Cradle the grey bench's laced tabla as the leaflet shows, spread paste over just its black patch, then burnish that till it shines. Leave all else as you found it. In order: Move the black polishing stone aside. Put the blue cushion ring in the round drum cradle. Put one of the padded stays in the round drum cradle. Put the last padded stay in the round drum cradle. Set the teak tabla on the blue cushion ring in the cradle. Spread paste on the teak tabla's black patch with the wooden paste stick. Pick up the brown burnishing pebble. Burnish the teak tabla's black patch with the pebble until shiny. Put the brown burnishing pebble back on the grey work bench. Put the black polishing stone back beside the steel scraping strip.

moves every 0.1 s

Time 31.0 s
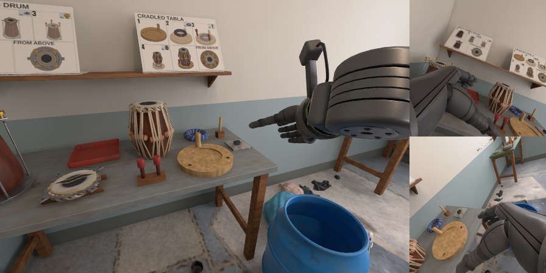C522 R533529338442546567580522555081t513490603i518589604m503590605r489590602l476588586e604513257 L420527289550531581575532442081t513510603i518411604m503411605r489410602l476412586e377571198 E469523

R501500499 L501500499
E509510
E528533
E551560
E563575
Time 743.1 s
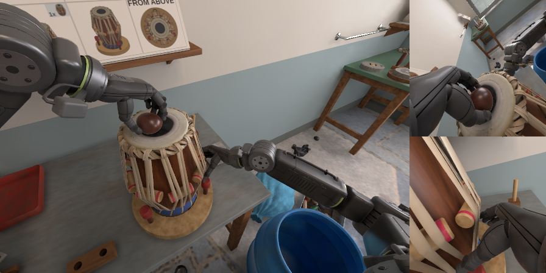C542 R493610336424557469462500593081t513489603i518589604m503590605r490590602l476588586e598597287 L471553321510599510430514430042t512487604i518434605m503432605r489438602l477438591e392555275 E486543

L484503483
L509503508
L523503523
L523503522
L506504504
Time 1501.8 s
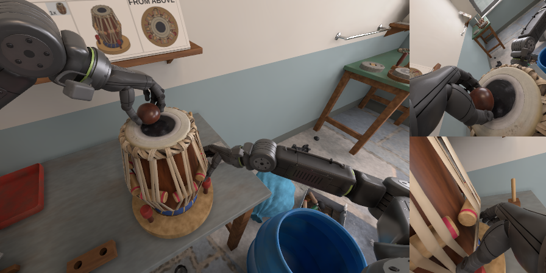C542 R494609336424557469462499592081t513489603i518589604m503590605r490590602l476588585e603586292 L468553328510599510430514430042t514489605i518436605m503434605r490440602l477440592e390546273 E486543

L489502488
L504502502
L518502517
L518503517t499466490m501513497r501503500
L506503504
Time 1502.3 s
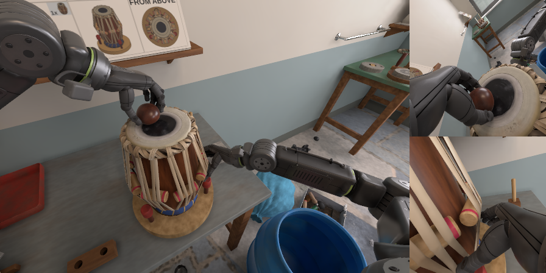C542 R494609336424557469462499592081t513489603i518589604m503590605r490590602l476588585e603586293 L470553329510599509430514430042t514489605i518436605m503434605r490440602l477440592e392546275 E486543

L490503487
L478502476
L482502481
L499502499t501467491r501506499
L515503514
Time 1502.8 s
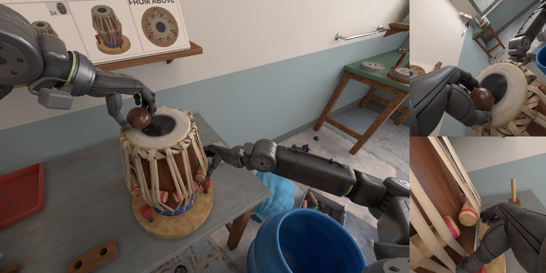C542 R494609336424557469462499592081t513489603i518589604m503590605r490590602l476588585e603586293 L465553325510599510430514430042t512489604i518436605m503433605r490439602l477440592e388547270 E486543

L522503521
L513503511
L495502493
L484502483
L484503483
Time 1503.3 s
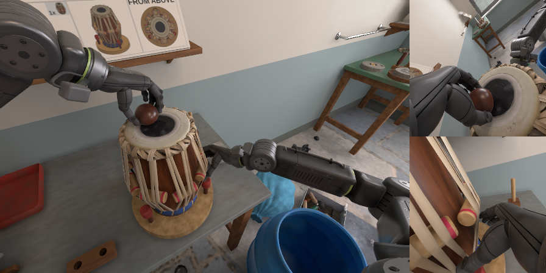C542 R494609336424557469462499592081t513489603i518589604m503590605r490590602l476588585e603586292 L468553327510599510430514430042t512490604i518436605m503434605r490439602l477440592e389547272 E486543

L496502494
L512502510t502466490
L517502516
L511502510
L503502501
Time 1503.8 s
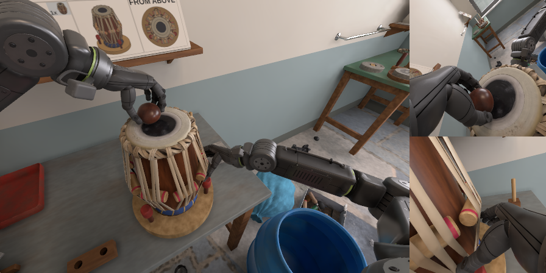C542 R494609336424557469462499592081t513489603i518589604m503590605r490590602l476588585e603586293 L470553329510599509430514430042t512490604i518437605m503434605r490439602l477440592e392547275 E486543

hold
hold
hold
L494502491
L484503481500501500500t503466490r500505499
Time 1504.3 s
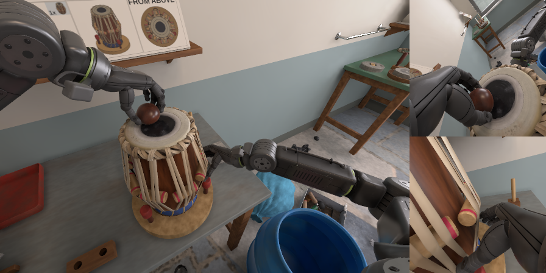C542 R494609336424557469462499592081t513489603i518589604m503590605r490590602l476588585e603586292 L469553327510599510430514430042t512490604i518436605m503434605r490439602l477440592e391547274 E486543

L484503481
L495502492
L510502509
L523502521
L519503517
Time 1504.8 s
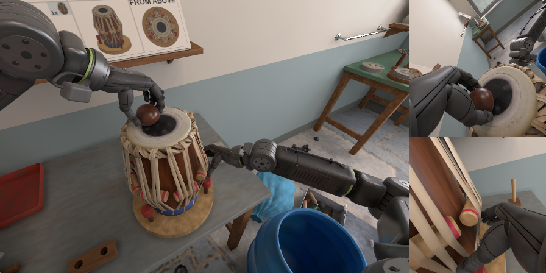C542 R494609336424557469462499592081t513489603i518589604m503590605r490590602l476588585e603586293 L470553329510599510430514430042t513490604i518436605m503434605r489440602l477440592e391547274 E486543

L501503499
L484502483
L477502477
L487502486
L505502504
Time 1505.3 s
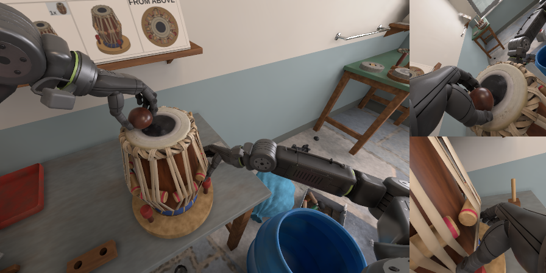C542 R494609336424557469462499592081t513489603i518589604m503590605r490590602l476588585e603586293 L466553324510599510430515430042t514489604i518436605m503434605r489440602l477440592e388548271 E486543

L517502515
L517503515
L506503503
L489502488
L483502483t500466491m501513496
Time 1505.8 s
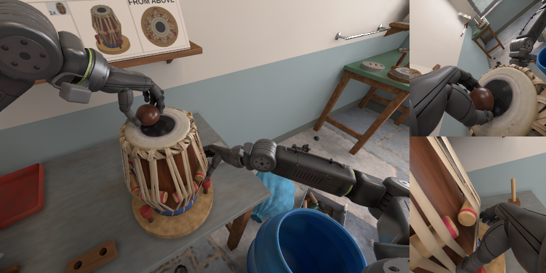C542 R494609336424557469462499592081t513489603i518589604m503590605r490590602l476588585e602586292 L468553326510599510430514430042t514489604i518436605m503434605r489440602l477440592e390548273 E486543

L488502488
L502502501
L517502515
L518502516
L507503505
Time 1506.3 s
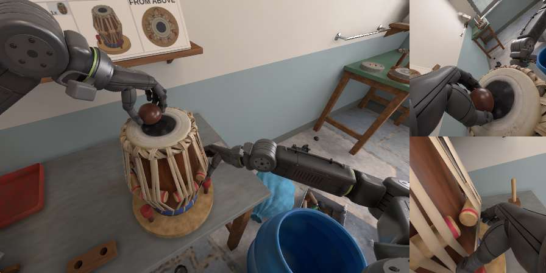C542 R494609336424557469462499592081t513489603i518589604m503590605r490590602l476588585e603586293 L470553329510599510430514430042t513490604i518437605m504434605r489440602l477440592e392548275 E486543

L490503488
L477502476
L482502481
L500502499
L516502515
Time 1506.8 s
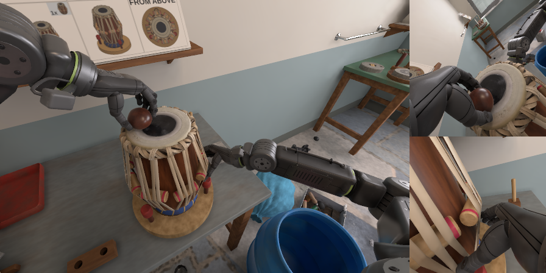C542 R494609336424557469462499592081t513489603i518590604m503590605r490590602l476588585e603586293 L467553325510599510430514430042t512490604i518437605m504434605r489440602l477440592e388549271 E486543

L523503521
L513503511
L495503493
L484502483
L484502482
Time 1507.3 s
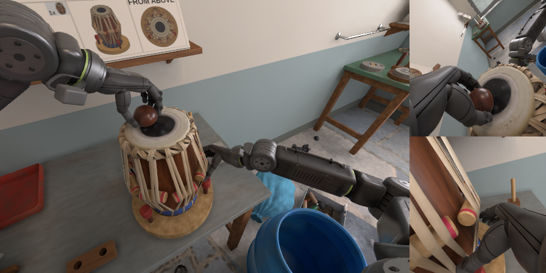C542 R494609336424557469462499592081t513489603i518589604m503590605r490590602l476588585e603586292 L468553326510599510430514430042t512490604i518437605m504434605r489440602l477440592e390549273 E486543

L495502494
L511503510
L517503515
L512503510
L498502496
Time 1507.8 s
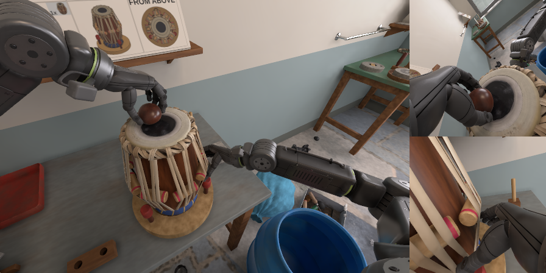C542 R494609336424557469462499592081t513489603i518589604m503590605r490590602l476588585e603586293 L470553328510599510430514430042t512490604i518437605m504434605r489440602l477440592e392549275 E486543

L483502482
L482503482
L494502493t503465490i498516496r501505499
L511502509
L523502521
